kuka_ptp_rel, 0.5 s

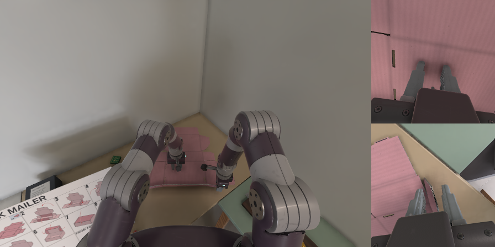R joints -5 28 34 109 -1 9 102, 363 -166 63, 0 0 -100, -99 11 0, 30. L joints -17 59 13 80 0 28 18, 493 54 15, 0 0 -100, 0 -100 0, 30. Torso joints 740. Base. Camera 21 0 820, 72 0 -69, 1 -100 0

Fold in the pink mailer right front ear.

R: PTP_REL {A1 -0.01, A2 -0.03, A3 -0.01, A4 0.11, A5 -0.08, A6 -0.09, A7 0.06}
R: GRIP(0.0)
L: GRIP(30.2)
